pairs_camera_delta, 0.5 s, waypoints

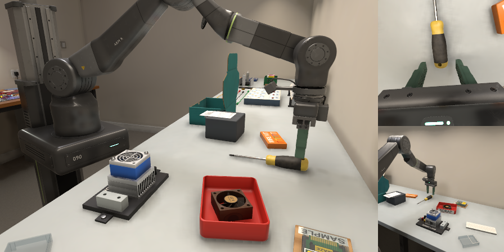R 278 55 606, 1 96 29, 47 -26 85, 58. Camera 1089, -1 -96 -29

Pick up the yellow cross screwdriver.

position x=+0 y=+16 z=+3 rotation rx=+0.0 ry=-0.5 rz=-0.1 grip=-4
